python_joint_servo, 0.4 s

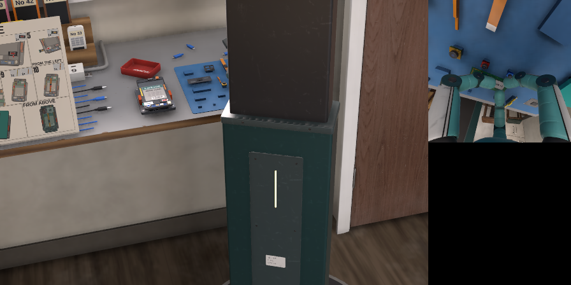R joints -24 6 84 37 -102 99, 307 159 4, -21 -16 -96, 41 -91 6, 16, tips 0 -16 136, 14 8 137, -15 8 137. Torso joints 821. Base. Camera -1395 -237 979, 80 24 -55, 26 -96 -5
arm.servo_j([-0.411, 0.102, 1.463, 0.647, -1.773, 1.722])
arm.gripper.move(0.016)
arm.move_thumb(0.000, -0.016, 0.136)
arm.move_index(0.014, 0.008, 0.137)
arm.move_middle(-0.015, 0.008, 0.137)
torso.move(0.821)
base.move(0.000, 0.000, 0.000)

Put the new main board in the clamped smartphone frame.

arm.servo_j([-0.411, 0.099, 1.505, 0.653, -1.804, 1.746])
arm.gripper.move(0.001)
arm.move_thumb(0.000, -0.015, 0.135)
arm.move_index(0.009, 0.005, 0.133)
arm.move_middle(-0.009, 0.005, 0.133)
